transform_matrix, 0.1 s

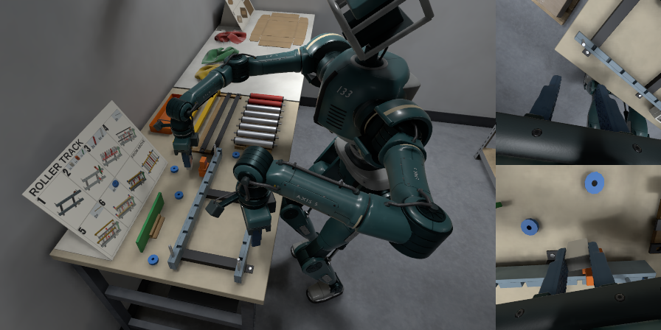R 575 -71 98, 1 0 -100, -27 -96 0, 27. L 448 344 232, 0 0 -100, 0 -100 0, 45. Base. Camera 549 735 843, -16 -70 -70, -97 23 0
right matrix: 0.963 -0.269 0.006 0.575 -0.269 -0.963 0.002 -0.071 0.005 -0.003 -1.000 0.098; gripper: 0.027
left matrix: 1.000 0.002 -0.002 0.448 0.002 -1.000 0.001 0.344 -0.002 -0.001 -1.000 0.232; gripper: 0.045
base: 0.000 0.000 0.000

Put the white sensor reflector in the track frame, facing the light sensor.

right matrix: 0.999 0.043 0.004 0.556 0.043 -0.999 -0.005 -0.034 0.004 0.005 -1.000 0.121; gripper: 0.016
